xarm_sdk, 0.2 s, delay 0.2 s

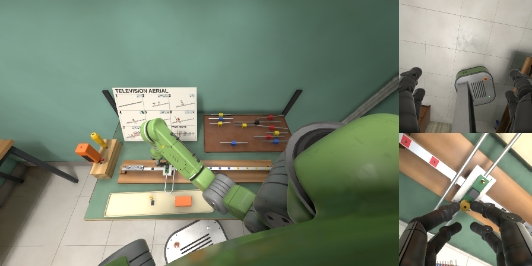R 465 -18 82, 7 2 -100, -22 97 0, 14, tips 18 -15 147, 18 15 147, -18 15 146, -18 -14 147. L 20 541 134, 0 0 -100, 96 -28 0, 126, tips 18 74 147, 18 -74 147, -18 -74 147, -18 74 147. Base. Head -25 55. Camera 97 -29 771, 52 -24 -82, -42 -91 0
right.set_servo_cartesian([464.9, -17.8, 81.6, 180.0, 4.0, -167.0])
right.set_gripper_position(91)
right.move_thumb(18.0, -14.8, 146.8)
right.move_index(18.4, 14.7, 146.6)
right.move_middle(-18.4, 14.7, 146.4)
right.move_ring(-18.4, -14.2, 146.6)
left.set_servo_cartesian([19.5, 541.3, 134.1, -179.9, -0.1, 73.7])
left.set_gripper_position(850)
left.move_thumb(18.4, 74.0, 146.6)
left.move_index(18.4, -74.1, 146.5)
left.move_middle(-18.4, -74.1, 146.5)
left.move_ring(-18.4, 74.1, 146.5)
base.move(0.0, 0.0, 0.0)
head.move(-25.0, 55.1)

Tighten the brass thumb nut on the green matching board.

right.set_servo_cartesian([464.9, -18.3, 81.7, 180.0, 3.9, -168.3])
right.set_gripper_position(0)
right.move_thumb(18.0, -6.2, 142.8)
right.move_index(18.4, 2.2, 141.6)
right.move_middle(-18.4, 2.1, 141.1)
right.move_ring(-18.4, -2.5, 141.2)
left.set_servo_cartesian([19.5, 541.4, 134.1, -179.9, -0.2, 73.7])
